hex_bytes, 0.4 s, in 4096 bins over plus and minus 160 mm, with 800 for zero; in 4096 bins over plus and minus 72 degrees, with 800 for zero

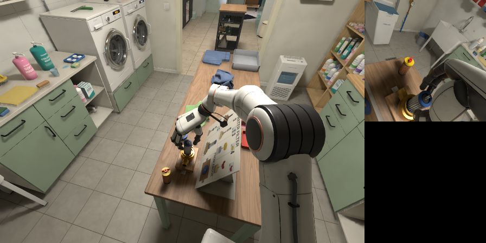R 29 673 508, 1 100 0, -97 1 -24, 51, tips 22 29 177, 34 101 178, 9 101 178, -15 59 83, -31 57 75. Camera 817, 0 71 70, 100 0 0

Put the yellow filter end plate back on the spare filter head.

7FF7FC7EE8008008009717FF8138008008008008008008008037FB8577FE805819
